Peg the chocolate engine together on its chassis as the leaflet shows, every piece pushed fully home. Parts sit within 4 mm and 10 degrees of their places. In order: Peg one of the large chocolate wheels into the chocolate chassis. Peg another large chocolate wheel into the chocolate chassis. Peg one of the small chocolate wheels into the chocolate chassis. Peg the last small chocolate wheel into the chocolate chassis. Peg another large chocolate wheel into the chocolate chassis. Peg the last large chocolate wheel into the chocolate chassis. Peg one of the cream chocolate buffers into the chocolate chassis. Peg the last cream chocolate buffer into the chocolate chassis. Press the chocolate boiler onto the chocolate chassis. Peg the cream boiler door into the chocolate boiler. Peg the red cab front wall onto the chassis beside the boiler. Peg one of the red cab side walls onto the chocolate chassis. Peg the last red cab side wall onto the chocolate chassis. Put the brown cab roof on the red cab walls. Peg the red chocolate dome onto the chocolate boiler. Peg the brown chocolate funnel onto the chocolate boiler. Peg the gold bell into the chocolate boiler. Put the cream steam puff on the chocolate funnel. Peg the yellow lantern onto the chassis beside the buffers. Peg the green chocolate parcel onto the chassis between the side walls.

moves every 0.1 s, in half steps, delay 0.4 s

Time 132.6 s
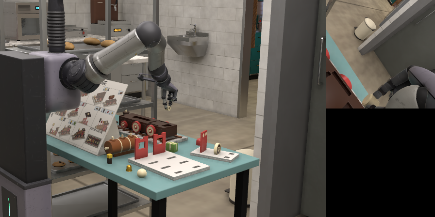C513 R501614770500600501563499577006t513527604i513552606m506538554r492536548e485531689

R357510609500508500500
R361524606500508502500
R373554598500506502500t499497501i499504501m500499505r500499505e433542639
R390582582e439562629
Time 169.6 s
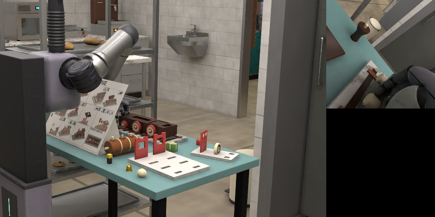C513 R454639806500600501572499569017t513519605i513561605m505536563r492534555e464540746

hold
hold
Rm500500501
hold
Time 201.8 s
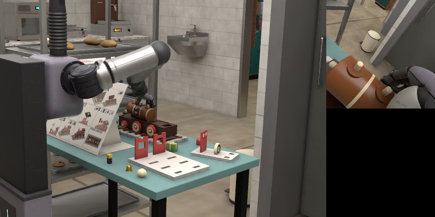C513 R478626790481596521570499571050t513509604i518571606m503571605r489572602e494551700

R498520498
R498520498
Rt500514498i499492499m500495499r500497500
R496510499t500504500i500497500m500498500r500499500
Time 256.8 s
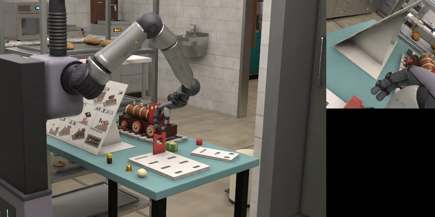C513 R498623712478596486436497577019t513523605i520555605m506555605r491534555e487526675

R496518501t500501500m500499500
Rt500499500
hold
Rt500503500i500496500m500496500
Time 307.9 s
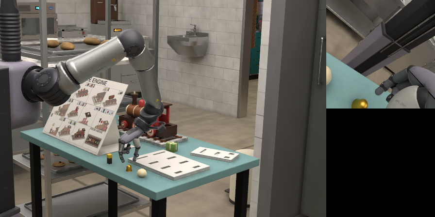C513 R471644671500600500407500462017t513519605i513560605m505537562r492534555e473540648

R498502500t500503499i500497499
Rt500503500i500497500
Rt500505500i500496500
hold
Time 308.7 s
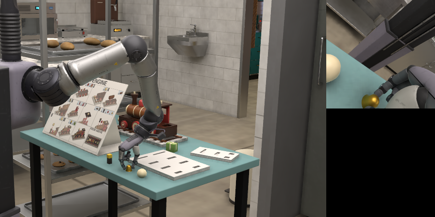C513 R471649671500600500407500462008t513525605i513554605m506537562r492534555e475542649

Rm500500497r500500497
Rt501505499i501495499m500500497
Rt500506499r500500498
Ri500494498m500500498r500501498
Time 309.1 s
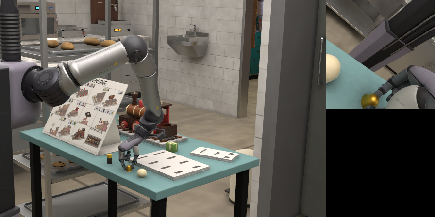C513 R471649671500600500407500462006t513526604i513553605m506537560r492534553e475542649

Rt500506498
hold
R498496500m500500499r500501499
R498488500i501494499e495490505
R498474500e490480500
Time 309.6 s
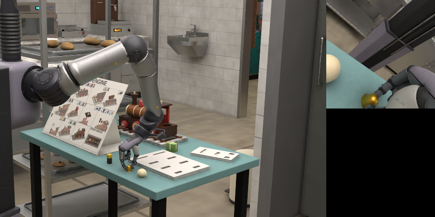C513 R471649671500600500407500462005t513527605i513553605m506537557r492534551e475542649

R498454500498506500500t500503500m500501499r500500499
R498430500498514498500t500498502i500502502m499500507r500498506
R498396500500528498500t500498501i500501501
R498366502500542500500t500503499i500495498m500500503r500500503
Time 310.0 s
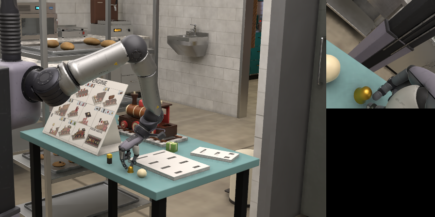C513 R471648671500600500407500463000t513531603i514548604m506537556r492535550e474541649

R501360506500550500500t500499500i499500500m500500502r500500502
R501400506r500500501
R501446506498522502500
R501480504t500499501i500501500
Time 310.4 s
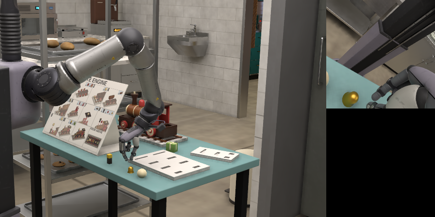C513 R471636672501600500404501471000t513531604i514548605m505537561r492533555e469531642

hold
R498498502500500500500
hold
hold
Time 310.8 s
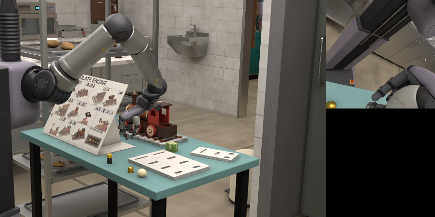C513 R472621672500600500400500491000t513530604i513548605m505536562r492534555e463525637

R500528490500486500500t500496500i499505500
R502560479500470500500t500489500i499511500
R505582473500458500500
R505586473502456500500
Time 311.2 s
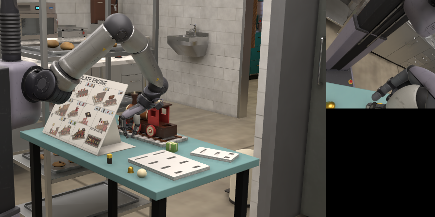C513 R472621672500600500400500491000t513530605i513548605m505536563r492534555e463525637

R502576479502464500500
R499560486
R498536492500488498500
R497518496
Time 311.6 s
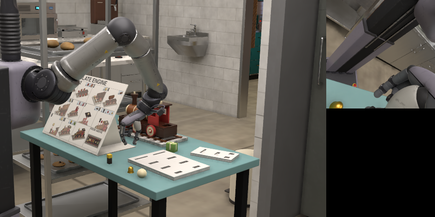C513 R472630669500600500403500475013t513521605i513558605m505537563r492534555e468531640

hold
hold
hold
R500516500
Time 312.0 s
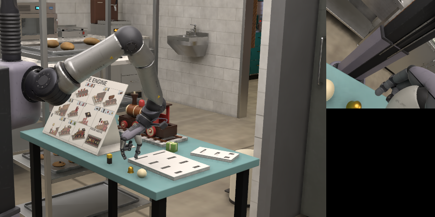C513 R473639667500600500407500463015t513520605i513559605m505537563r492534555e471535643

R500534500
R500544500
R498544502t500501500
R498534502
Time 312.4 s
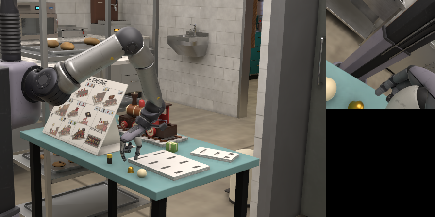C513 R473640667500600500407500462015t513519605i513559605m505537563r492534555e471536643

R498526500
hold
hold
R498502500
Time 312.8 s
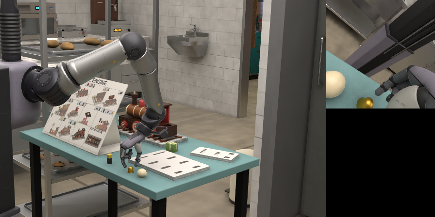C513 R473647667500600500407500462015t513520605i513559605m505537563r492534555e474541645

hold
hold
hold
Rt500503500i500498500
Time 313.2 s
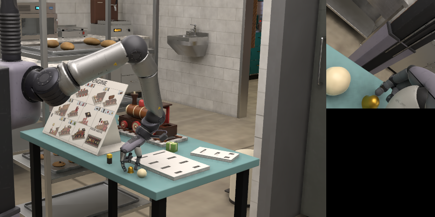C513 R473649667500600500407500463015t513520605i513559605m505537563r492534555e475542646

R496500501t501507498i501495499m500500498r500500498
Rt500505500i500494500m500500499r500501500
Ri500491500m500500501r500500501
Rt500498501i500498501m500500501r500500501
Rt500503499i501499499m500500499r500500499
Rt500506498m500500497r500500497
Rt500510498i500495499
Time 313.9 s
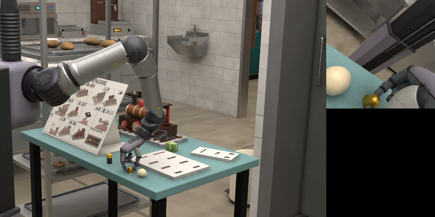C513 R473649667500600500407500463008t513525604i513555605m505536561r492534555e475542646

Rt500507499i500494499m500500497r500500498
Ri501493499m500500497r500500498
Rt501505499i501493498r500500498
Rm500500498r500500498
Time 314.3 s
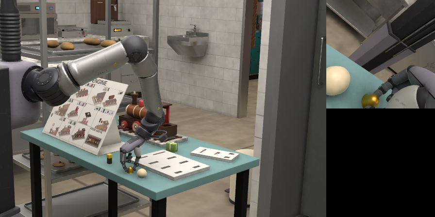C513 R473649667500600500407500463006t513526604i513554605m505536560r492534554e475542646

Rt501506498m500500498r500501498
hold
Rt501505499i501496499
Rt500502500i500499500m500500501r500499500
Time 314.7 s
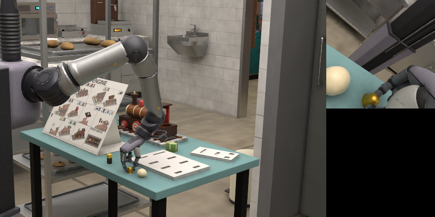C513 R472649667500600500407500463005t513527604i513553605m505537557r492534551e475542646

Rt500499500i500501500r500499501
Rt500498500i500502500
Rt500497500i500503500
hold
Rt500498500i500501500m500500501r500500501
Rm500499503r500500503
Rt500499500m500500504r500500504
R498498498m500500504
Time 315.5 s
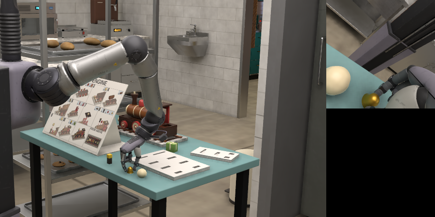C513 R473649667500600500407500463010t513523605i513557605m505537557r492534550e475542646

R499498496m500500502r500500502
Rm500500502
Rr500500501
hold
Rt500505500i499496500
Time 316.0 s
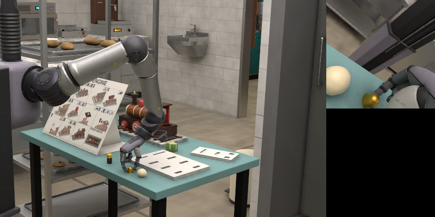C513 R472649667500600500407500463011t512522605i513556605m506536561r492534554e475542646

Ri500495500
Rt500505500i500495500
Rt500501500i500498500
Rt501505498i501495498m500500499r500500499
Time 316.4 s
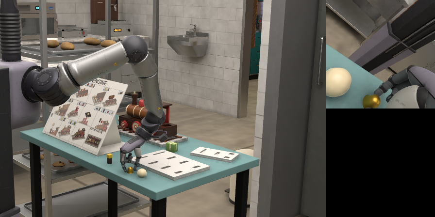C513 R473649667500600500407500463008t512525605i513555605m506536562r492534555e475542645

Rt501506498i501494498m500500497r500500497
Rt501508498i501493498
Rm500500497
Rm500500497r500500498
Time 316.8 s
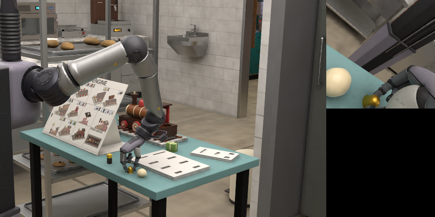C513 R473649667500600500407500463006t513526604i513553605m506536562r492534555e475542645

Rt501506499r500500498
hold
Rm500501498r500501498
hold
R498498500
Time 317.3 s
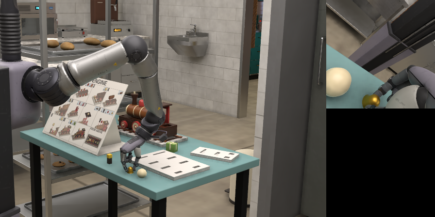C513 R473649667500600500407500463005t513527604i513552605m506536558r492534552e475542645

R498488500
R498474500
R498452500500506500500
R496430501500514500500
R498396500500528500500e458432456
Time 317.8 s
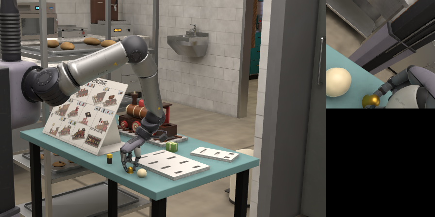C513 R473649667500600500407500463006t513526605i513552605m506537556r492535549e475542645

R498364502500540500500e441416443
R504342511500554500500e428412439
R511334524498564500500e424420450
R527346552498574502500e431432490
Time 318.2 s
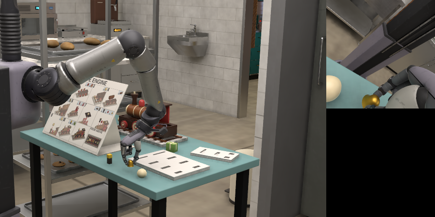C513 R473639667501600500405500469006t513526605i513552605m506537556r492535549e471535641

R545364581498580502500e445448532
R561400608500584502500e469470566
R571432628500586502500e495494575
R575462638500586502500e513514575
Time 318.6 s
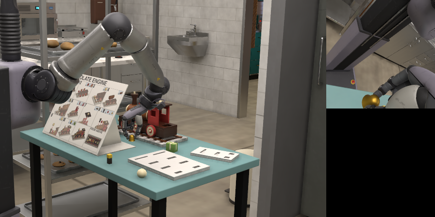C513 R475614670501600500400501501006t513526605i513552605m506537556r492535549e460522634

R578482639500586502500e521526571
R577494637502588500500e521530571
R577498635502588500500
R575500636502588500500
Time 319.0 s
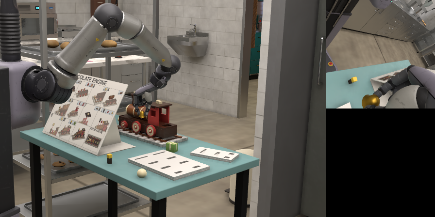C513 R485601688500600499411500546006t513526605i513552605m506537556r492535549e457519644

R573500636502588500500
R570500639502588500500
R562500642502588500500
R547500650502588502500
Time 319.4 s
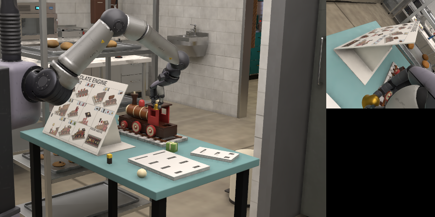C513 R498600709499600499442500582006t513526605i513552605m506537556r492535549e459523655

R527500658502588500500
R493502665502588500500
R461502667504586499500
R427502662504582499500
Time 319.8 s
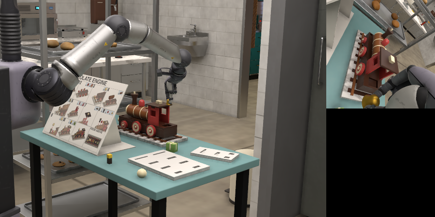C513 R509600731498600499487500599006t513526605i513552605m506537556r492535549e459529669

R403504653504578499500
R389508643504570499500
R385518634504562497500t501507498i501495499
R403536606504546497500e422572565
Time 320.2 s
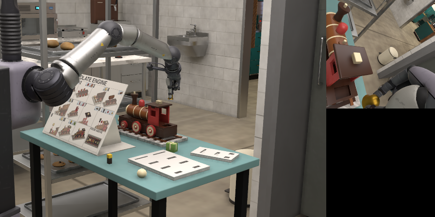C513 R506600756497600500534501594006t513526605i513552605m506537556r492535549e447534687

R428552576502532500500e457564540
R459558541502518500500e488542521
R481552518e504526509
R493536506502504500500
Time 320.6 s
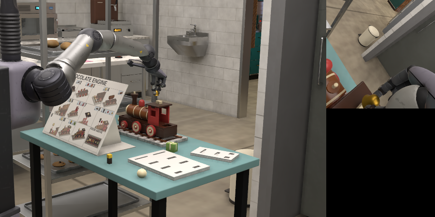C513 R490602778499600502564500577005t513527605i513553606m506537556r492535549e429544703

hold
hold
hold
hold
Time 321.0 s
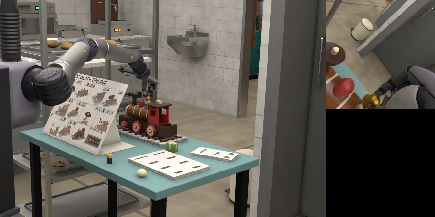C513 R485611783499600502570499571005t513527605i513553606m506537556r492535549e428550705

hold
hold
R497496496
hold
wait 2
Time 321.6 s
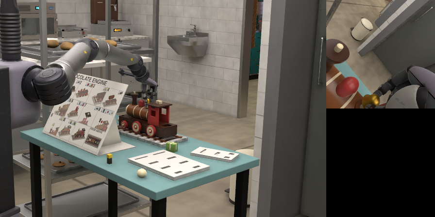C513 R485612784499600503570499571005t513527605i513553606m506537556r492535549e429550705

hold
R501500496501500504500
R503502493501500506500
R503504493
R499504494
R497504496
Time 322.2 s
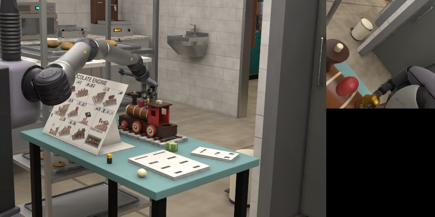C513 R485612783498600503570499571005t513527605i513553606m506537556r492535549e429550705

R498504498
R498508498
R498510498
R498508498
